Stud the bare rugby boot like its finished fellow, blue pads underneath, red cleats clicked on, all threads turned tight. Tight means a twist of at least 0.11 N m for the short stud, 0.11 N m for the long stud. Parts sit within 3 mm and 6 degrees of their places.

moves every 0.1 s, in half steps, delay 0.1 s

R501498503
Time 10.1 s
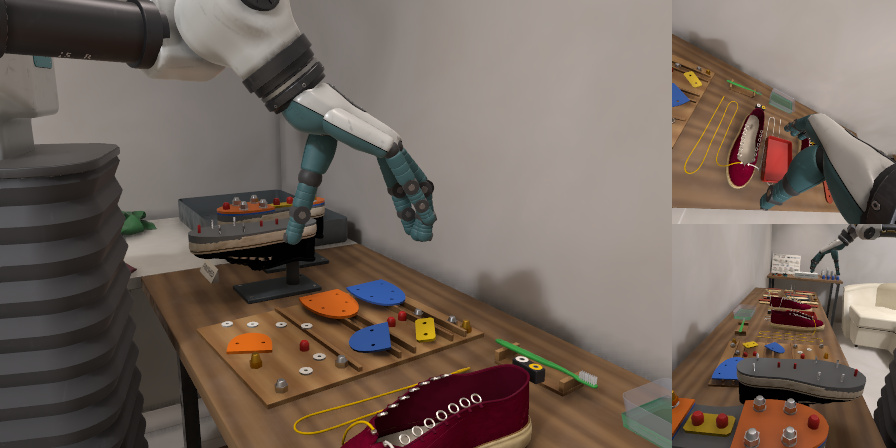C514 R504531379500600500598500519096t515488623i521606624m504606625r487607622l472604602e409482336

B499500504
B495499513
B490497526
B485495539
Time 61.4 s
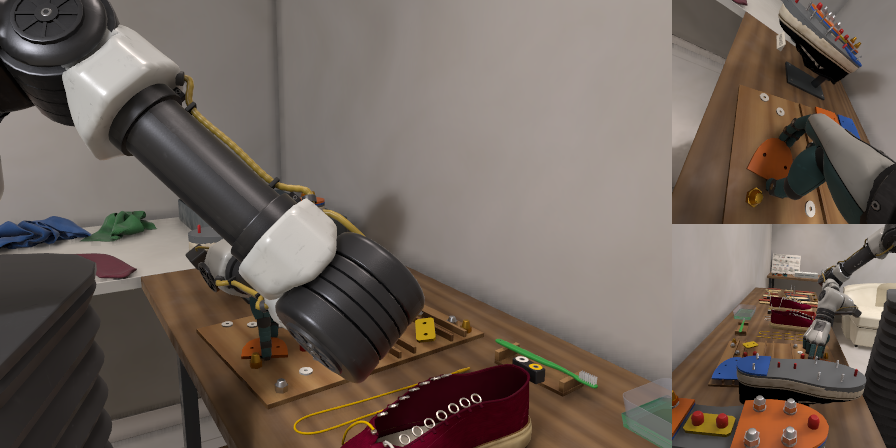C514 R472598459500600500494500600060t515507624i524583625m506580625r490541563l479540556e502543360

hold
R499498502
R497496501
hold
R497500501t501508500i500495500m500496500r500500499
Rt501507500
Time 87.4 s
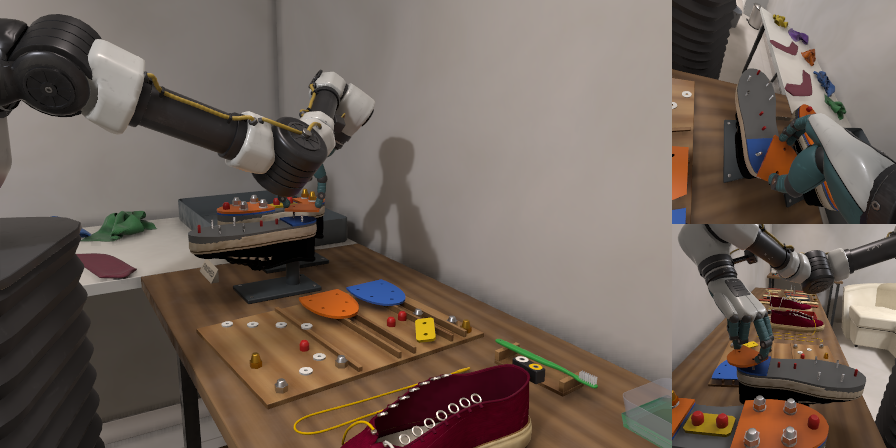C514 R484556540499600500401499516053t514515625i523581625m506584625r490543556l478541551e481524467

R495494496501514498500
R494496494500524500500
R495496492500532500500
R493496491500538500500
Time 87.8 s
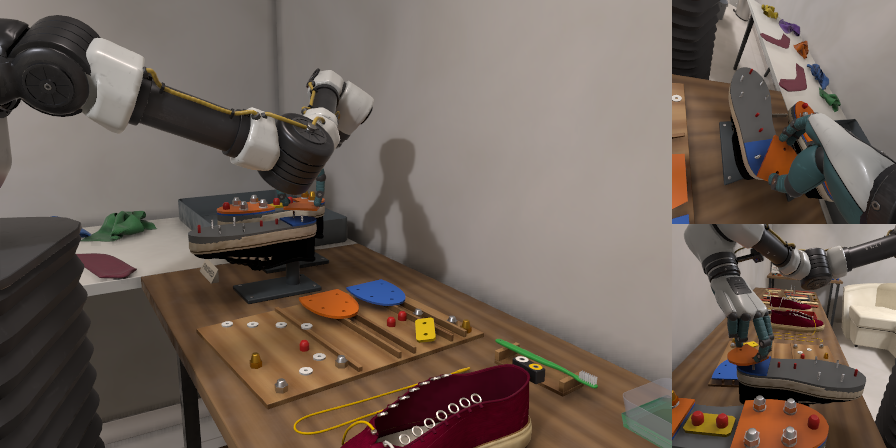C514 R483556539500600500404500527053t514515625i523581625m506584625r490543556l478541551e484522463

R492496493500540500500
R492496493502540501500
R492496493502538501500
R492496493502532501500
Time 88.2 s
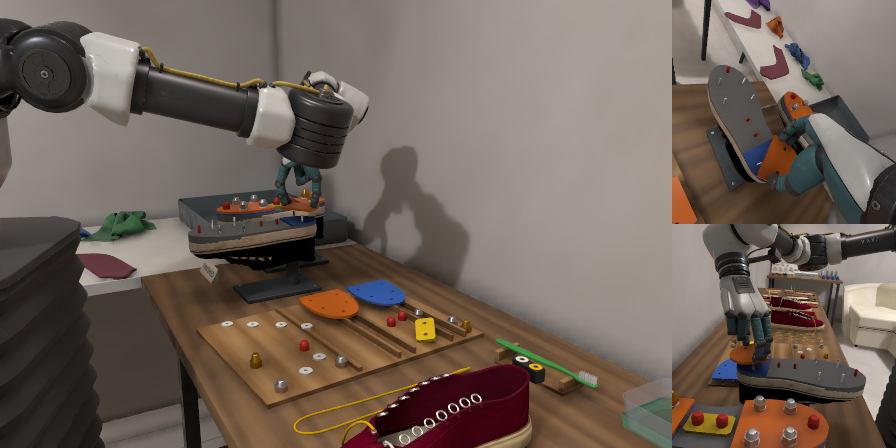C514 R482556538500600500417500555053t514515625i523581625m506584625r490543556l478541551e493506448

R493494495500524500500
R496496501500516500500e498382510
R497496503
R497496501502504501500e497474509
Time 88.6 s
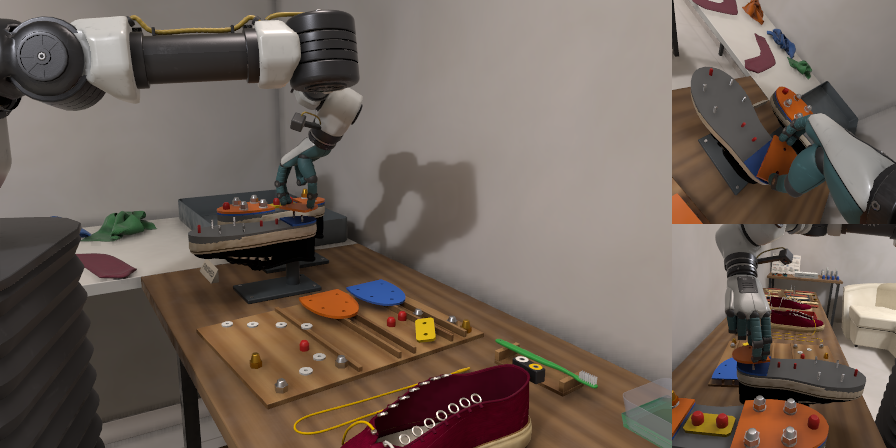C514 R481556538500600500424500565053t514515625i523581625m506584625r490543556l478541551e494483449

hold
hold
hold
hold
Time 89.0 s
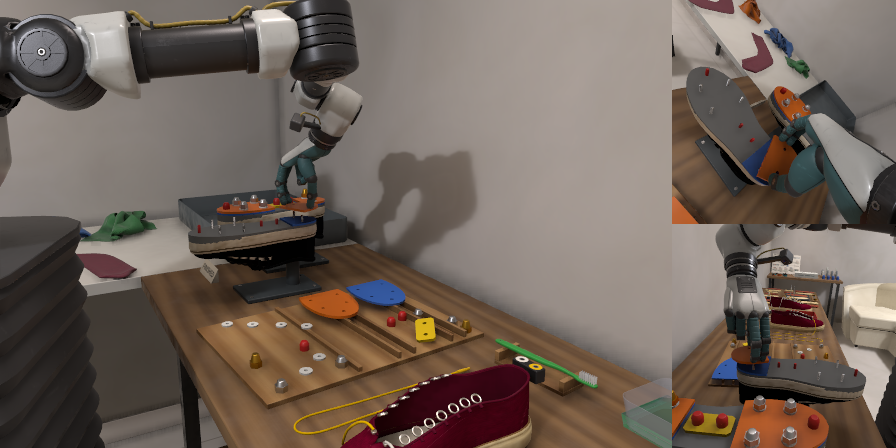C514 R481556538500600500425499566053t514515625i523581625m506584625r490543556l478541551e494482449

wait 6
Re501512498
R496496499e505534491
R496496501e504560489 B499499500
R495496502 B497499500
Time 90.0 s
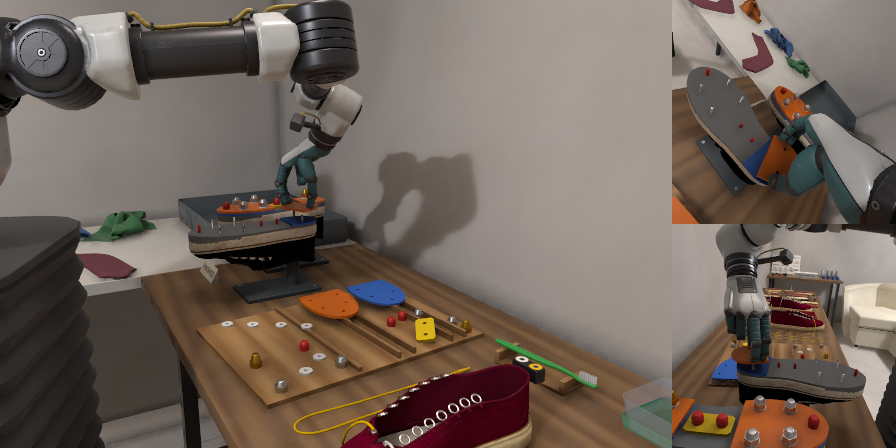C514 R481556538500600500425499566053t514515625i523581625m506584625r490543556l478541551e495488447

R494496504 B496499500
R492496504 B495498500
R491496507 B494497500
R491496512 B493497500
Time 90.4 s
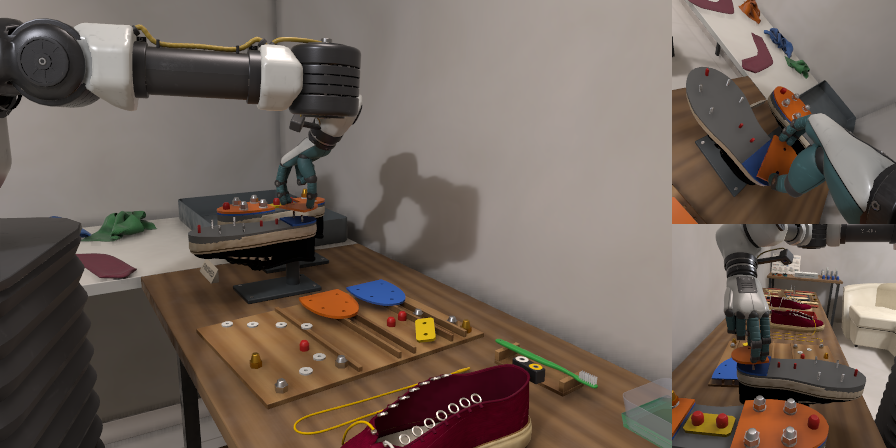C514 R481556538500600500425499566053t514515625i523581625m506584625r490543556l478541551e496497445

R491498514 B493497500
R488498515 B492496500
R485496518 B490496500
R487496519 B489496500
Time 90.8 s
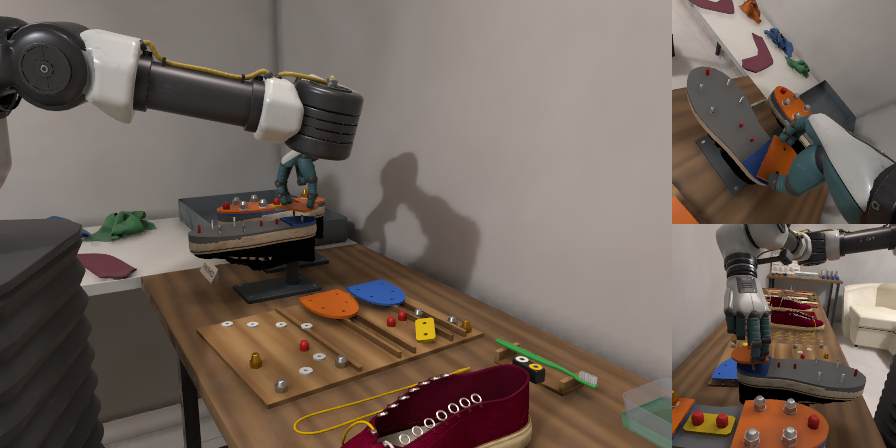C514 R481556538500600500425499566053t514515625i523581625m506584625r490543556l478541551e495510445

R487496519 B489495500
R484496522501500498500 B489495500
R482498525 B488495500
R482496525 B487495500
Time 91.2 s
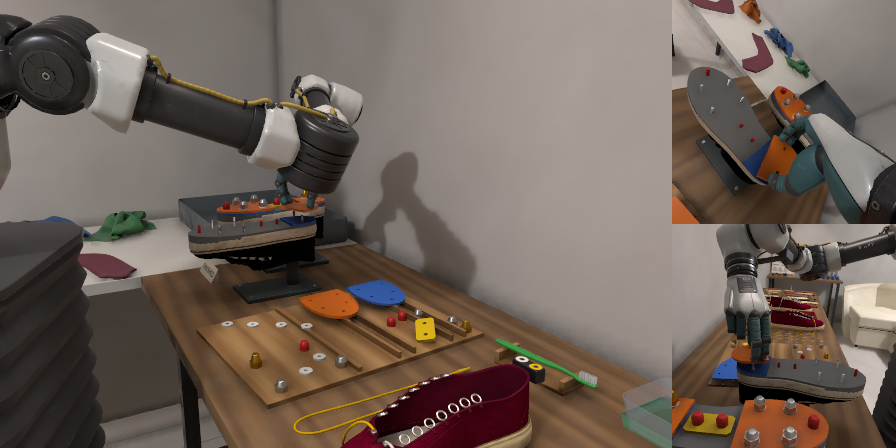C514 R481556538500600500425500566053t514515625i523581625m506584625r490543556l478541551e492521446

R482496525 B486494500
R482496525 B485494500
R484496526 B485494500
R482496527 B485493500
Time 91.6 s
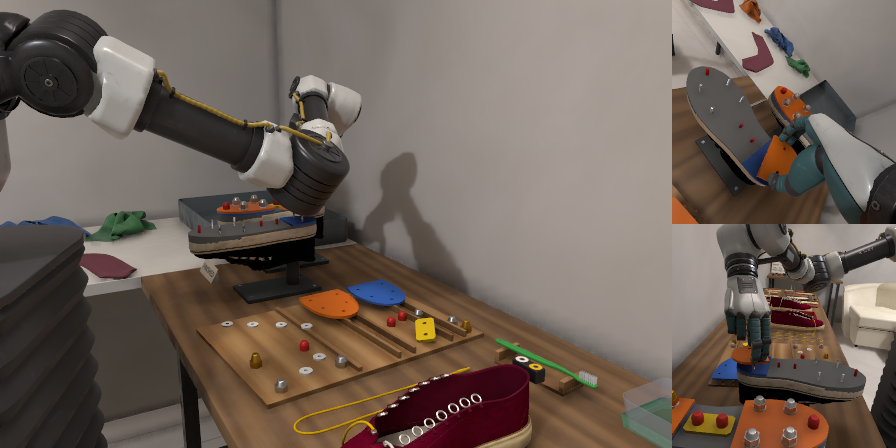C514 R481556538500600500425500566053t514515625i523581625m506584625r490543556l478541551e488530449

R481496529 B485493500
R480496531 B485493500
R481496529 B485494500
R480496531 B484494500
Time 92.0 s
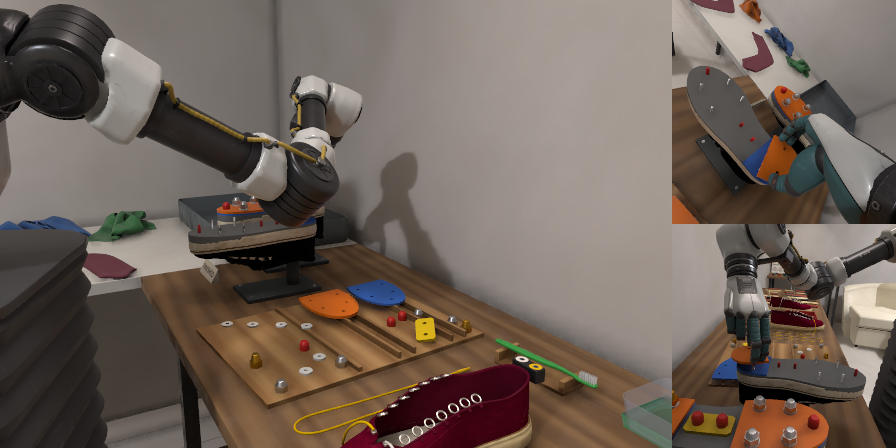C514 R481556538500600500425500566053t514515625i523581625m506584625r490543556l478541551e485532451

R480496531 B484493499
R479494529 B484493499
R481496529 B484493500
R482496527 B485494500
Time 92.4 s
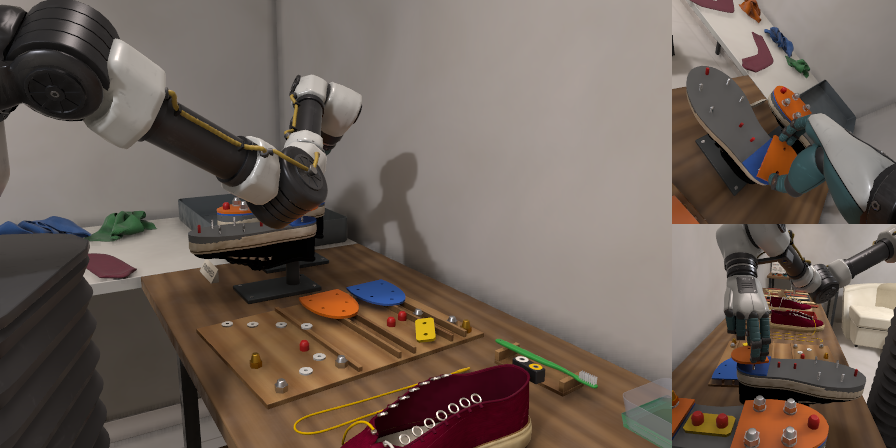C514 R481556538500600500425500566053t514515625i523581625m506584625r490543556l478541551e481534452

R481496529 B485494500
R482496527 B485494500
R482494527 B486494500
R485494524 B487494500
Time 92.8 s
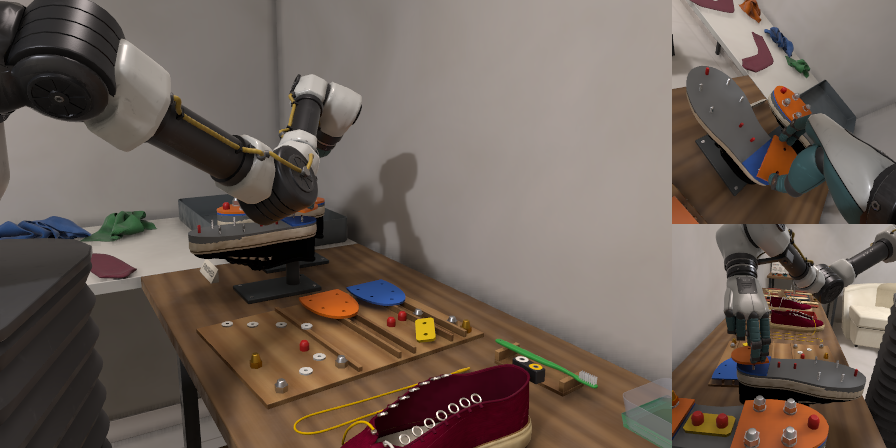C514 R481556538500600500425500566053t514515625i523581625m506584625r490543556l478541551e477532453

R485496524 B487494500
R483498524 B487494500
R484496522 B488495500
R484494520 B489495500
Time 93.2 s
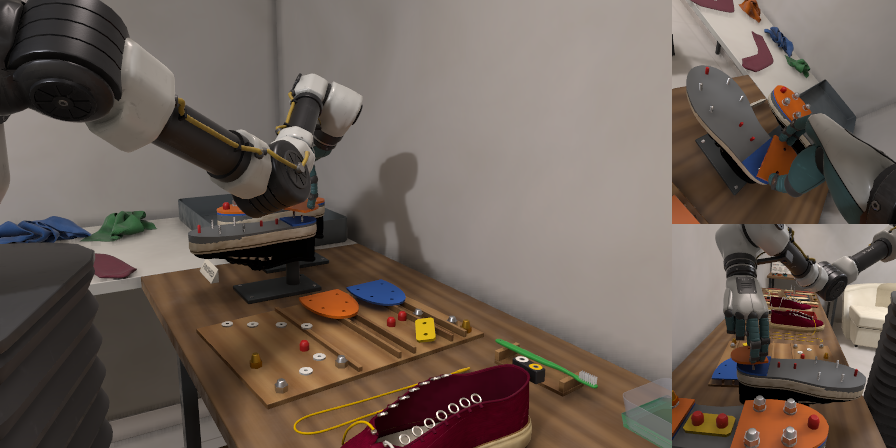C514 R482556538500600500425500566053t514515625i523581625m506584625r490543556l478541551e475530453

R485494518 B489496500
R488496517 B490496500
R488496515 B491496500
R489496513 B492496500
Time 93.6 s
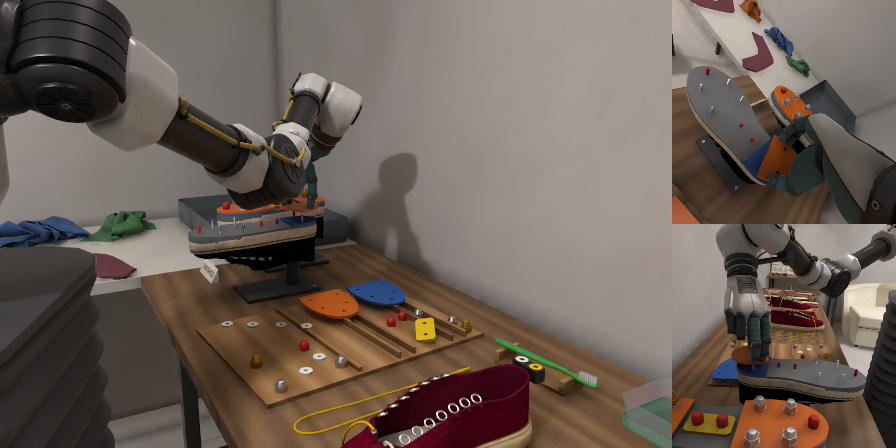C514 R481556538500600500425500566053t514515625i523581625m506584625r490543556l478541551e473528453

R491496512 B493497500
R492496510 B494498500
R491494507 B495498500
R492494505 B496498500
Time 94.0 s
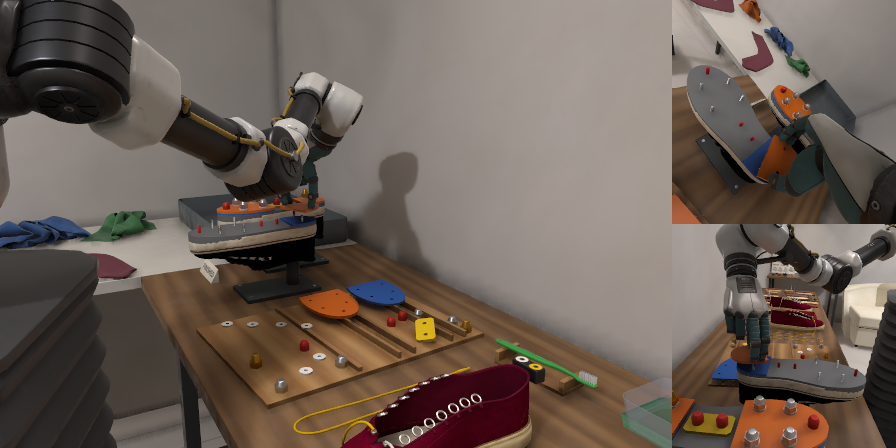C514 R481556538500600500425500566053t514515625i523581625m506584625r490543556l478541551e472524452

R495496502
B499500500
R498496499
hold
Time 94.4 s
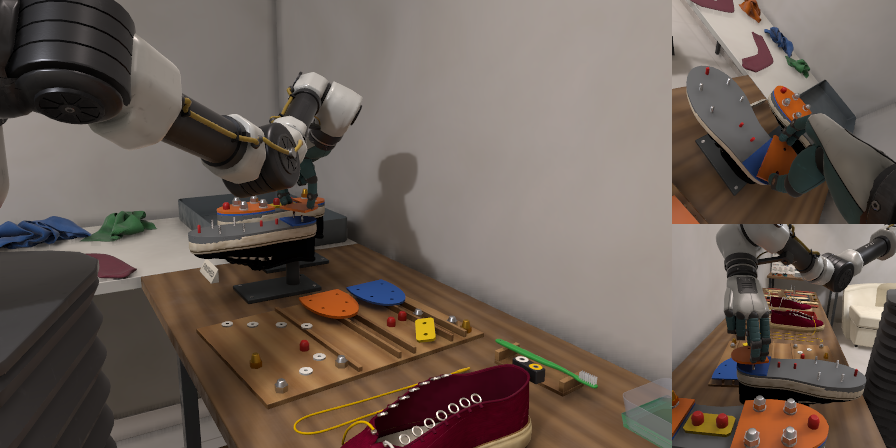C514 R481556538500600500425500566053t514515625i523581625m506584625r490543556l478541551e472524452

hold
hold
R496496494500512500500
R494496494500524500500
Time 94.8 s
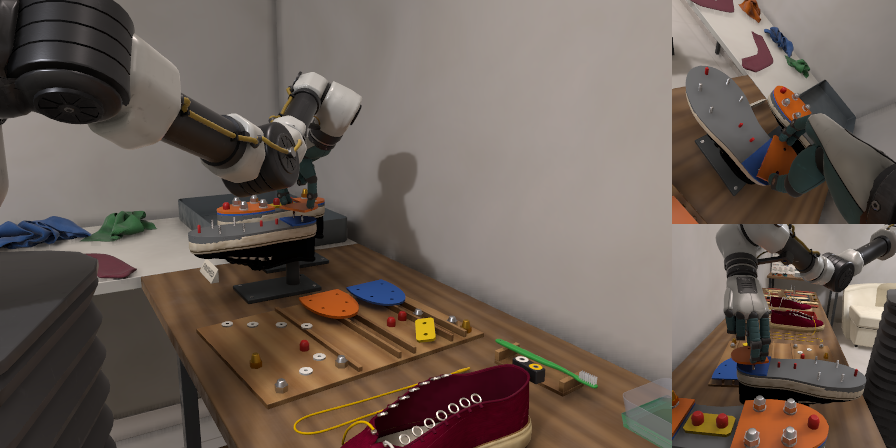C514 R481556538500600500425500566053t514515625i523581625m506584625r490543556l478541551e472525452

R491496490500538500500
R489494490500544500500
R491496490500542500500
R492496493500530500500
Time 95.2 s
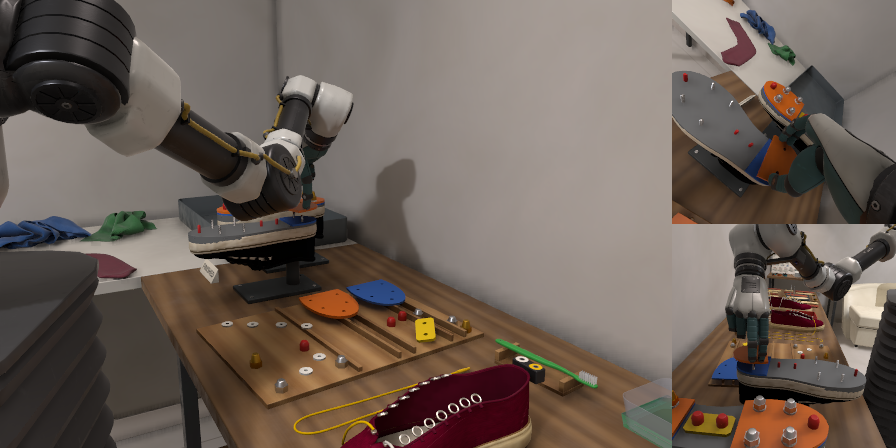C514 R480556537500600500442500581053t514515625i523581625m506584625r490543556l478541551e473532447

R496496494500518500500
R497496497
hold
hold
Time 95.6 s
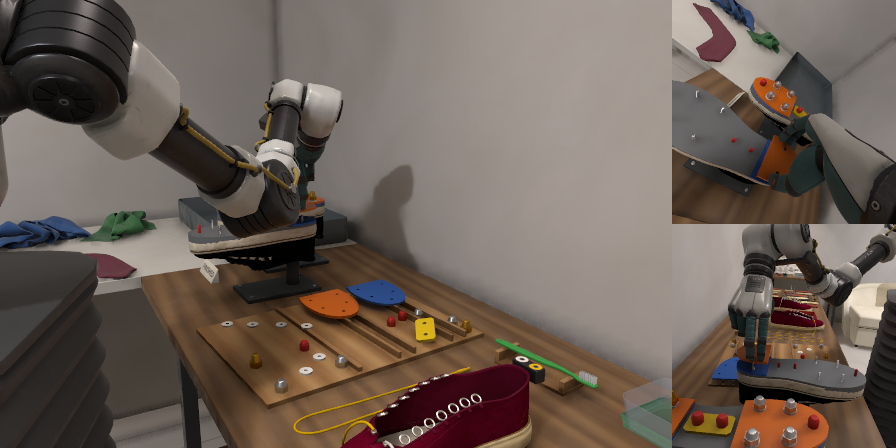C514 R479556536500600500455500589053t514515625i523581625m506584625r490543556l478541551e472536445

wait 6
R499500497500502500500
R498506499
R498508499
R496504499
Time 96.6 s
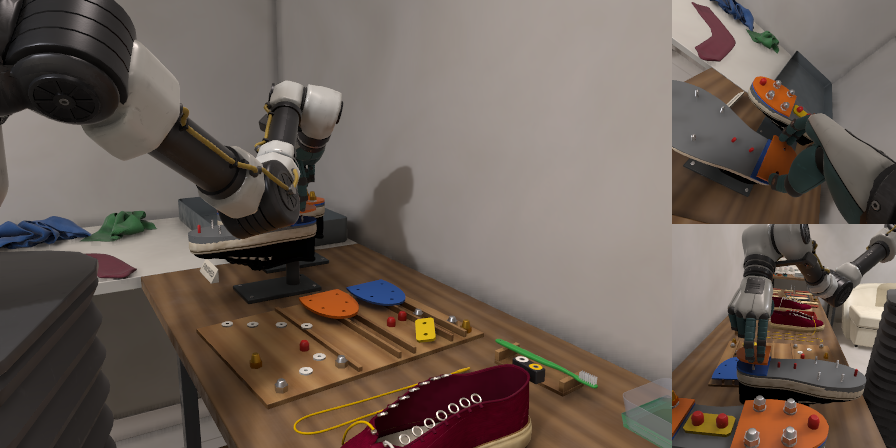C514 R479557537500600500455500589053t514515625i523581625m506584625r490543556l478541551e472537445

R497502497
R495500496
R498498495
R499498496
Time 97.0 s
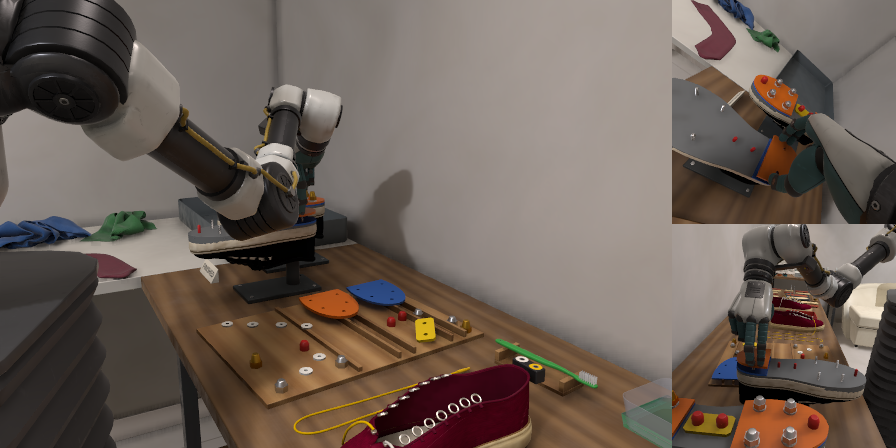C514 R479558537500600500455500589053t514515625i523581625m506584625r490543556l478541551e472537444

R501498496
hold
R500496500
hold
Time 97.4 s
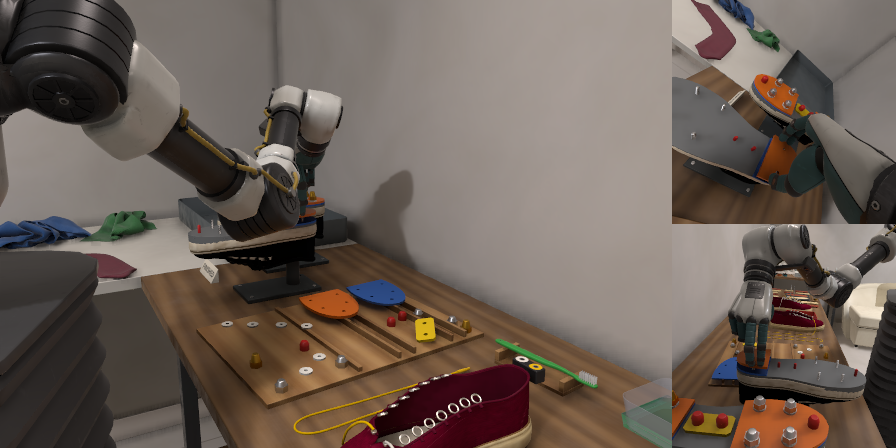C514 R479558536500600500455500589053t514515625i523581626m506584625r490543556l478541551e472537444

R497498501
R496498499
R494498498
R495496496
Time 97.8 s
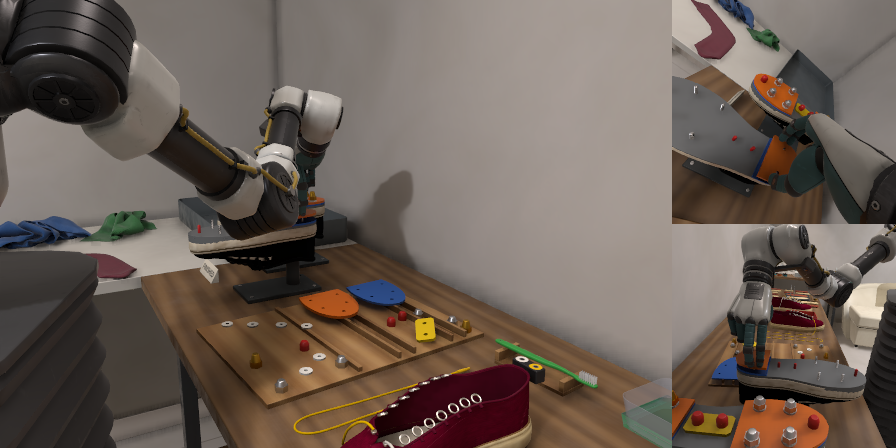C514 R479559537500600500455500589053t514515625i523581626m506584625r490543556l478541551e472537444

R498498495
hold
hold
R499496497
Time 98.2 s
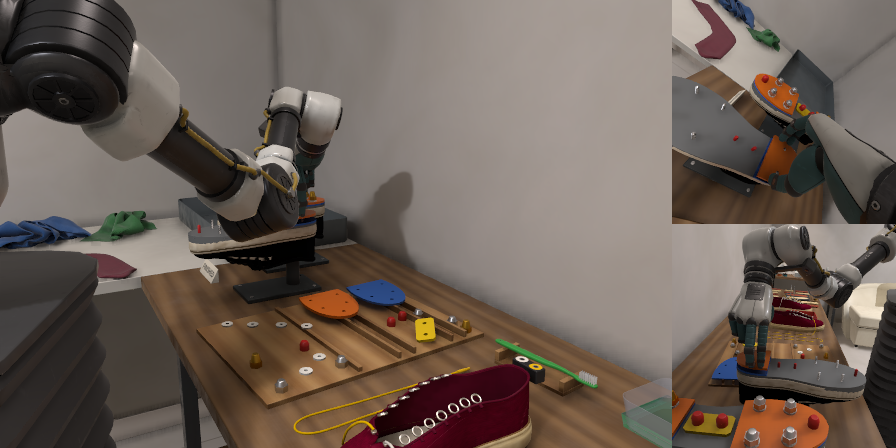C514 R479559536500600500455500589053t514515625i523581626m506584625r490543556l478541551e472538444

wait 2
R499500497
R499506497
R499510497
R497508497
R497504497
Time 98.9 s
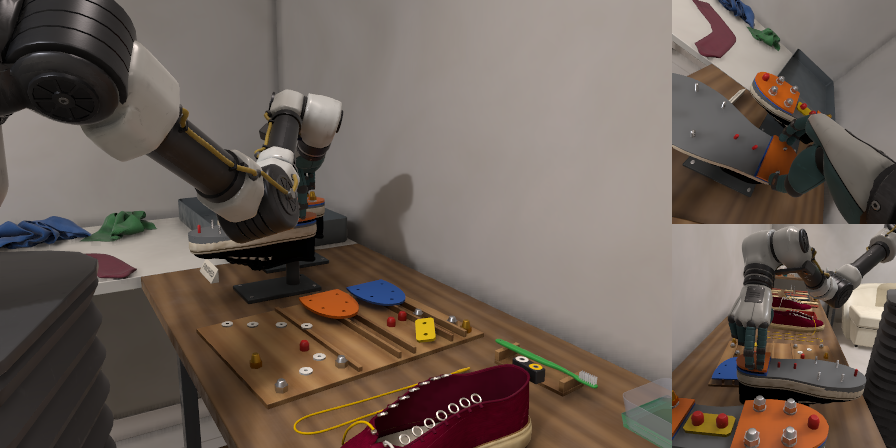C514 R479561537500600500455500589053t514515625i523581626m506584625r490543556l478541551e472538444

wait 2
Rt503521496i499491499m500490498r500500501l500500501
Rt502507499i500499500m500498499r500498503l501499503
Rt501491500i500509500m500507500r500499505l501498507
Rt501485500i500513500m500510500r500498505l500498504
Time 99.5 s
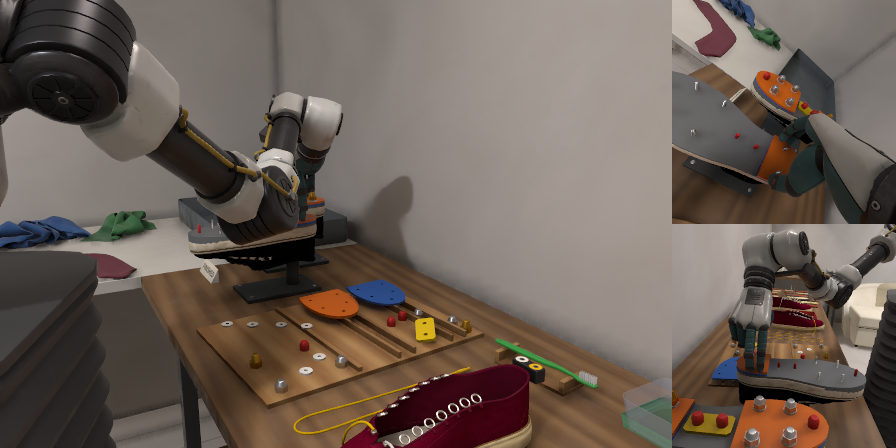C514 R479562536500600500455500589053t514515624i523582625m506584625r490542558l478541553e472538443

Rt501482499i500514499m500511500
R498496499t501485499i500508499m500505500r500500502l500500502
Rt500496500i500501500r500500502l500501503
Rt500501500r500500502l501500502
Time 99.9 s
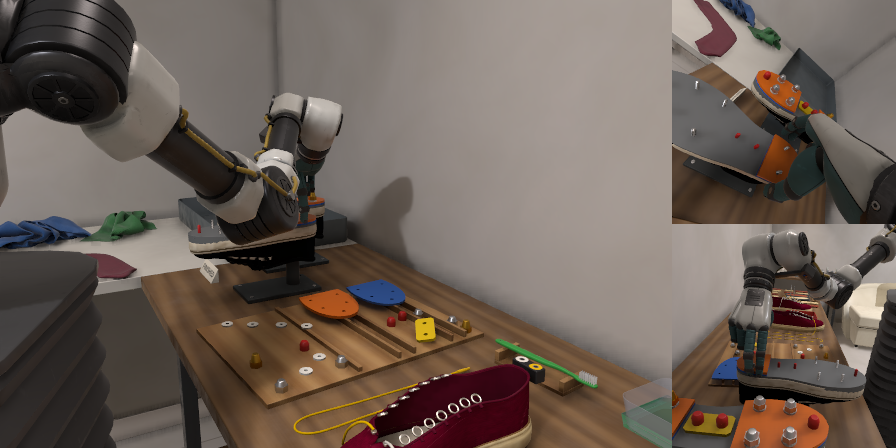C514 R479562537500600500455500589083t515497624i523596625m506595625r490541562l478539557e472538443

Rr500500502l501500502
Rt500502500r500500502
R497494497
R497490497
R499486497
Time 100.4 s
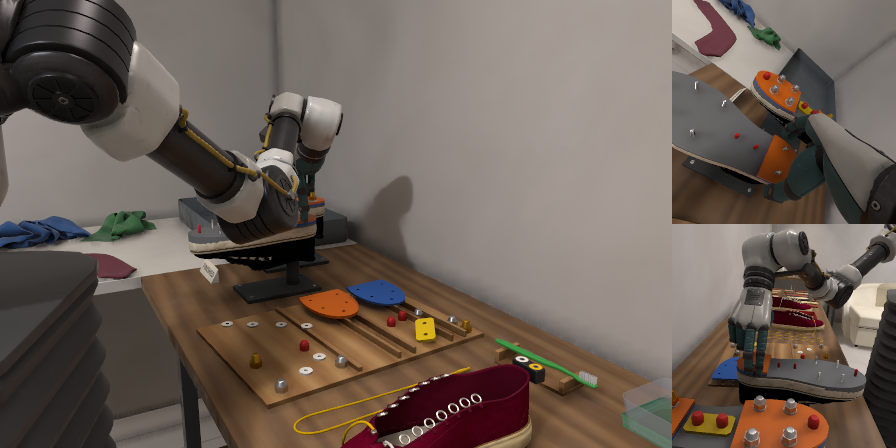C514 R479561537500600500455500589080t515499624i523594625m506594625r490541565l479539560e472538443

R499480497
R499476497
R499474497
R499476497
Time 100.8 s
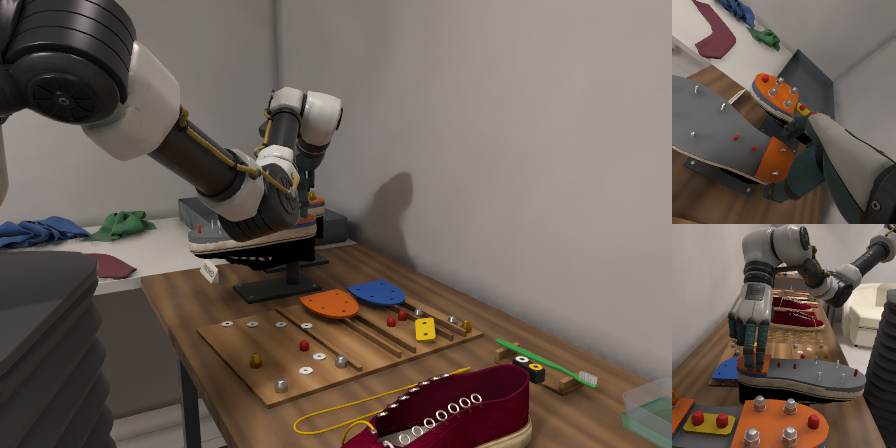C514 R479558536500600500455500589080t515500624i523594625m506594625r490541565l479539560e472537444

hold
hold
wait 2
Rt500496500i500506499m500502500r500499502
Rt499484497i499518494m500512497r499501516l500499504
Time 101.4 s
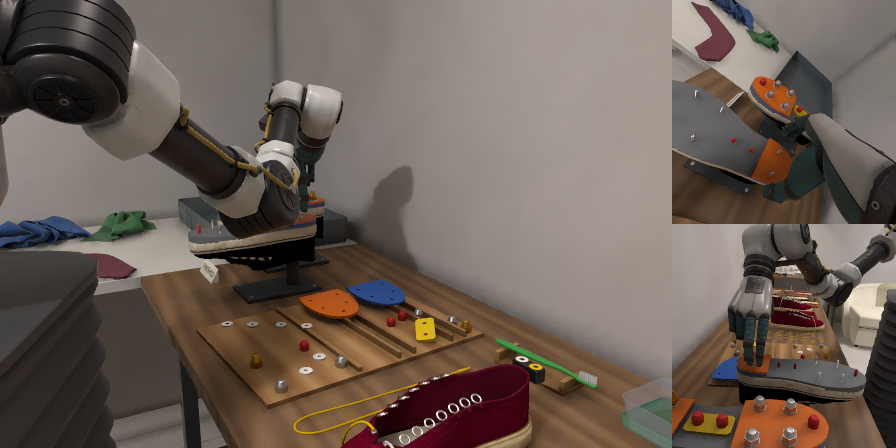C514 R479556536500600500455500589080t515500624i523594625m506594625r490541565l479539560e472536445

Rt498473491i498527487m499522492r497523541l499506529
Rt499471484i498525486m498531485r496566545l494538545
Rt498479486i499519487m498522488r497582525l491579524
Rt499490491m499515490r500563501l491578496
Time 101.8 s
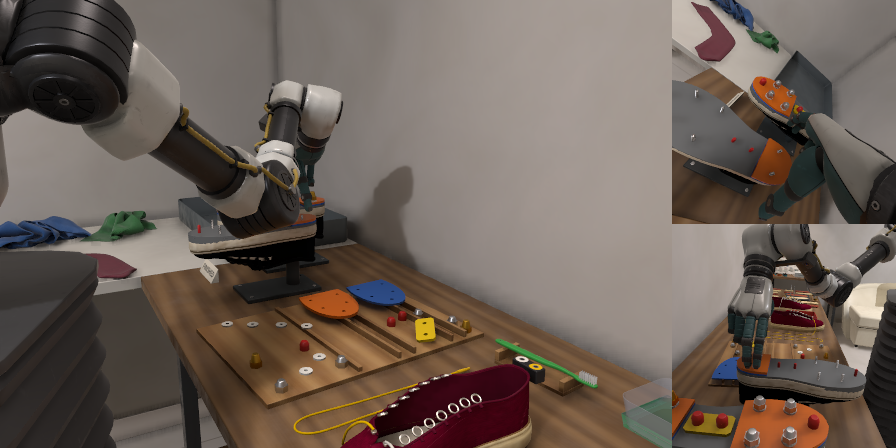C514 R479556536500600500455500589096t514472614i521622613m505621615r487579615l476557600e472536445

Rt501495494l495546483
Rt502498497r501514492l500514489
R499494497t502503503i500496504m500495504r500501501l502500500
R501480498502502501500t501504504m500495504
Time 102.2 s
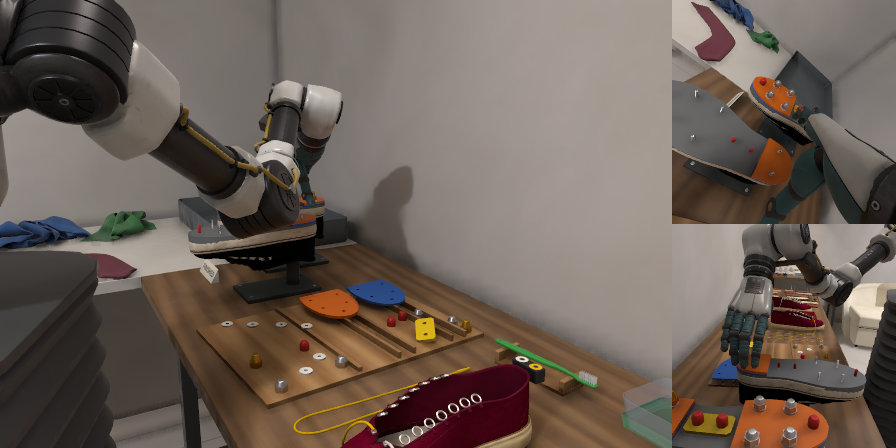C514 R479556536500600500455500589096t515464607i522629607m504630608r487628607l470622588e472536445

R506470496503502503500t500504504i500495504m500495504
R522480491510506508500t500504502m500499500
R546502485515510512500t500514508i499492504m500496502
R569530480515516512500t500503502i500499500m500501500
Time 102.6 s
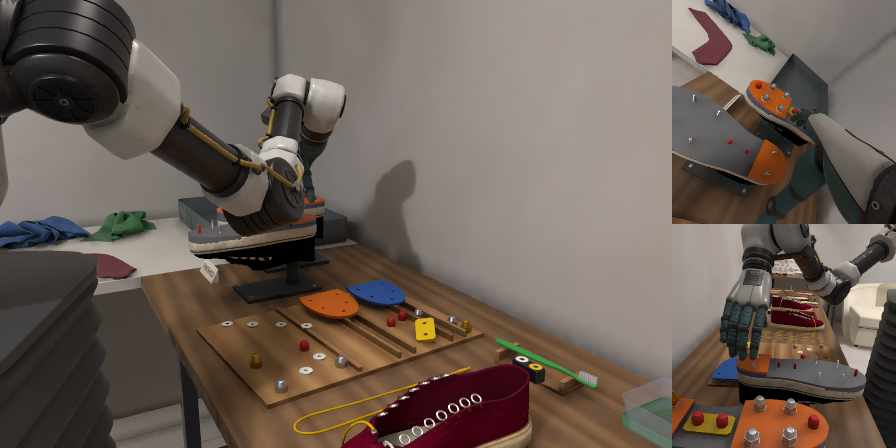C514 R482553536497600504458495591096t515470612i521624612m504625612r487624610l471620590e478537440

R581546481511520510500t500509505i499494503m500497502
R585560478504516506500t500493496i500503499m500500501
R583566471498506499500t500502501i500499501m500498501
R578566456495492496500t500513506i500494503m500495502
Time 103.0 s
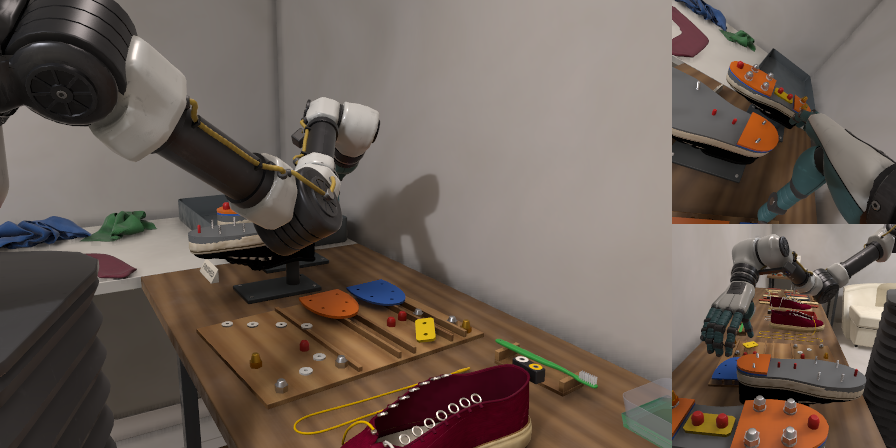C514 R499564532492599511469487594096t515475615i521621614m504623614r487624610l471620590e489538431

R572562443496482494500t500497498i500501499m500501500
R568560431496478492500m500502500
R563558427495480492500
R552558432494480494500
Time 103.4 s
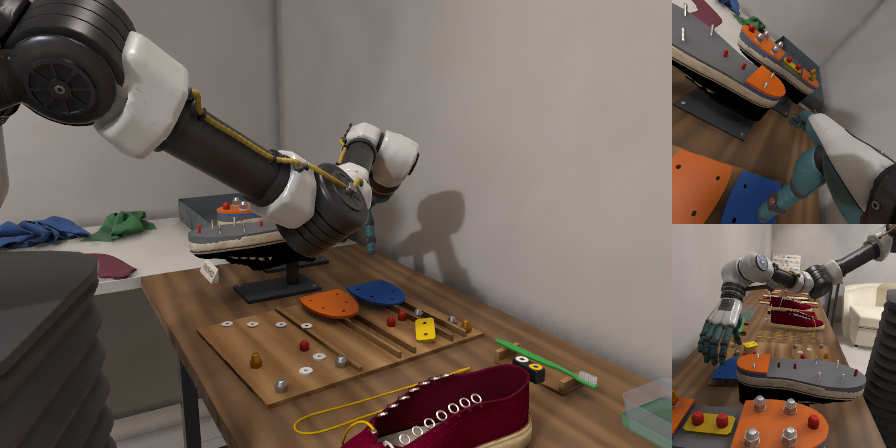C514 R514577521495600507457492590096t515473614i521621613m504623614r487624610l471620590e497536423

R543560441494482494500i500501500
R524556464495488496500t500499500
R509544482499494497500
R498522495
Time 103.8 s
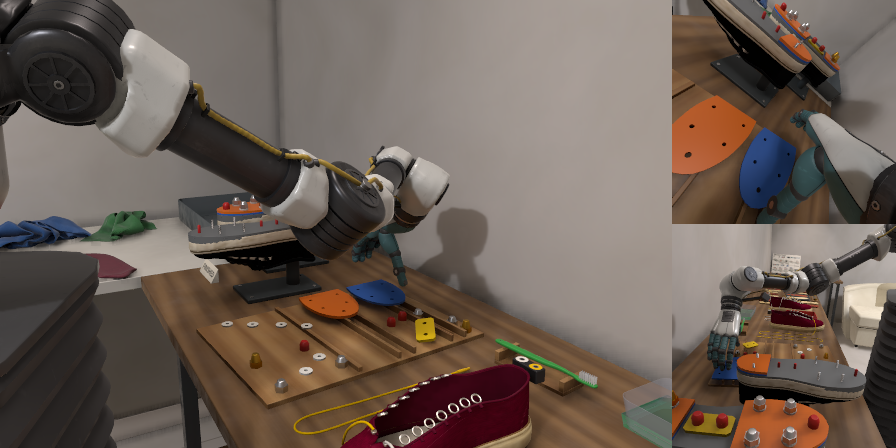C514 R522590511498600503448496585096t515471613i521623613m504623614r487624610l471620590e498536421

R497506497
hold
hold
hold
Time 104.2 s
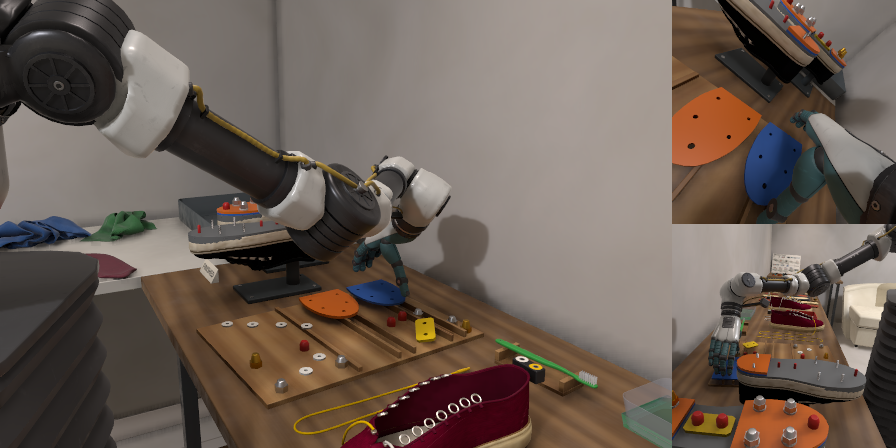C514 R522592511498600503447496585096t515470613i521623613m504624614r487624610l471620590e498536422

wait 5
R497506497
R498516495
R497522497
R499518497
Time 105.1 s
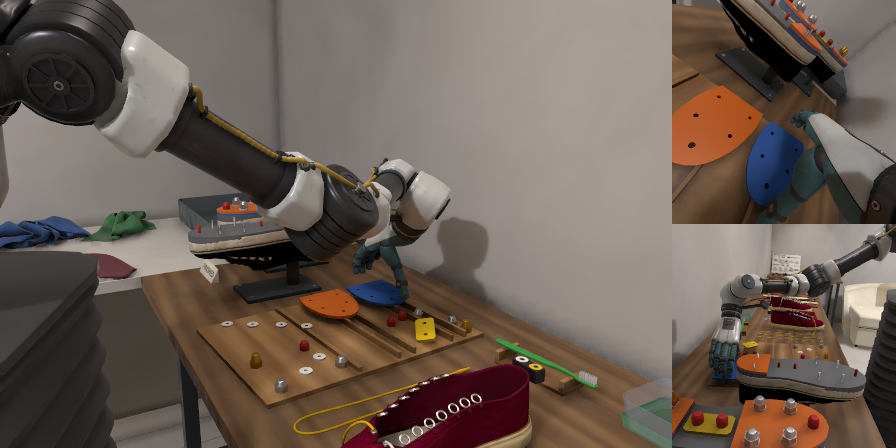C514 R522595511498600503448496585096t515470613i521623613m504624614r487624610l471620590e497537422

R497514497
R497508497
R499504497
R499500497
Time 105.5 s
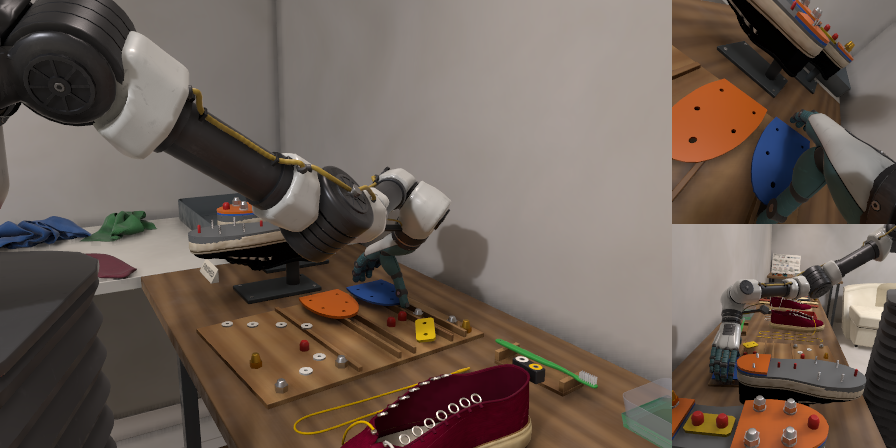C514 R522598511498600503447496585096t515470613i521623613m504624614r487624610l471620590e496537423

hold
hold
hold
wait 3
R498494495
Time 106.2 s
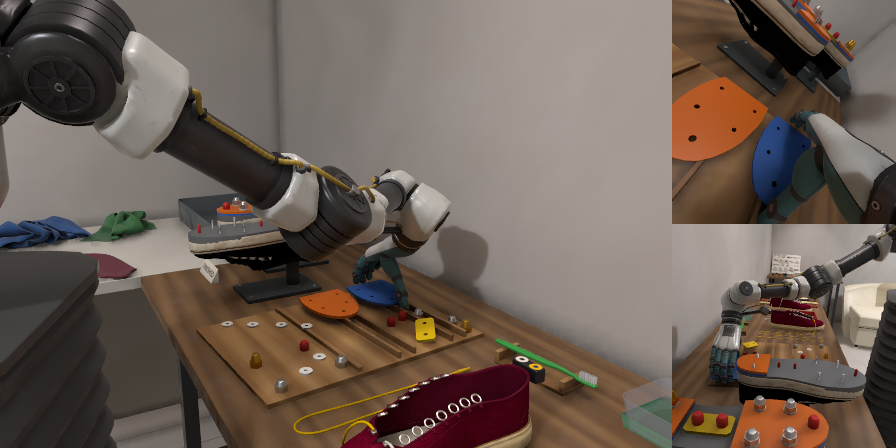C514 R522599511498600503447496585096t515470613i521623613m504624614r487624610l471620590e495537424

hold
hold
hold
Rt500505503i500496504m500495504r500496504l501498502
hold
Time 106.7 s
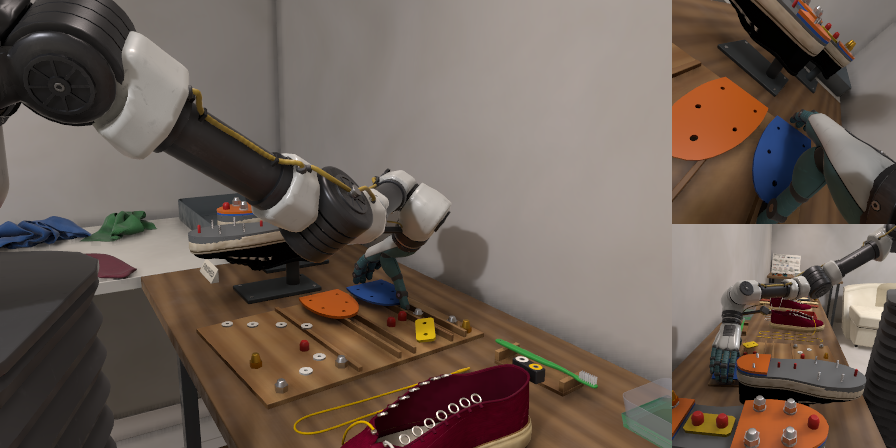C514 R522599510498600503447496585096t515470613i521623613m504623614r487624610l471620590e495537423

Ri500495504m500494504r500495504l501498502
Ri500492505m500494504r500494504l500497503
Ri500492504m500494503r500493504
Rt500501501i500498501m500494503r500494504l500497503
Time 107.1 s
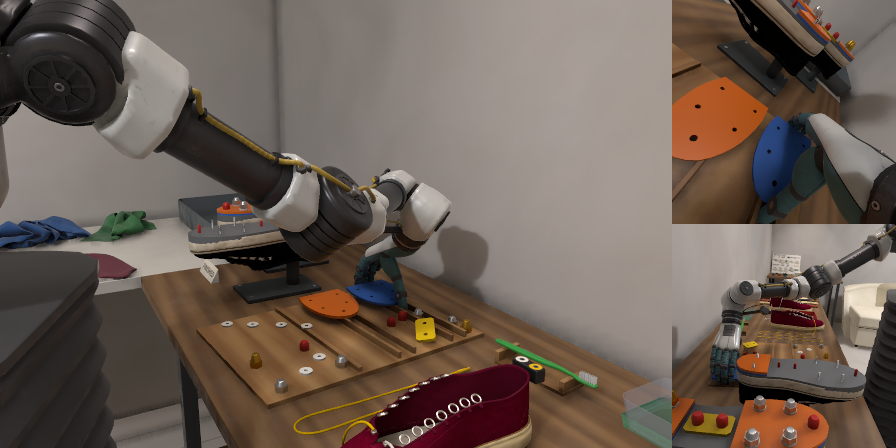C514 R522598510498600503447496585096t515475616i521617618m504616620r487617616l472616593e495537424

Rt500502502i500497501m500499500r500493504l500495504
Rt500503501i500496502r500495503l500491507
Rt500505502i500494503m499499500r500498500
R499496496t500504501r501498501
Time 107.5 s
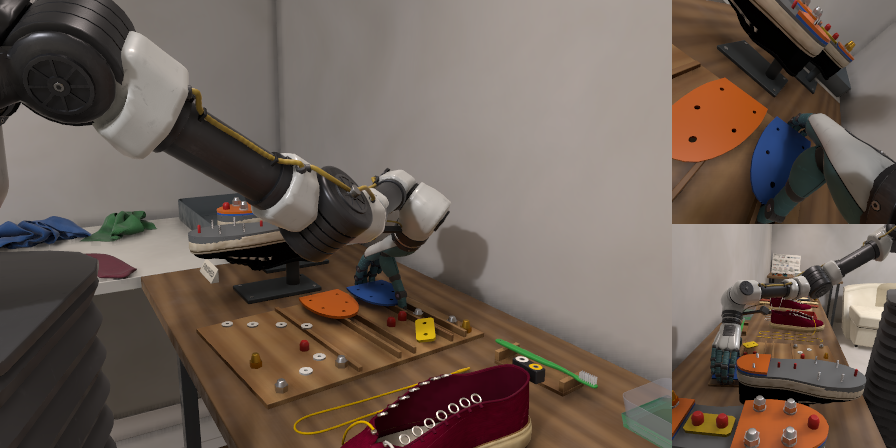C514 R522598511498600503447496585096t515477617i520615619m505615620r487613619l471608600e495537424

R499494496t499505502i501492504m499496502l500497502
R499490496r501498501
R497488497t499503501r500496501
R497484497
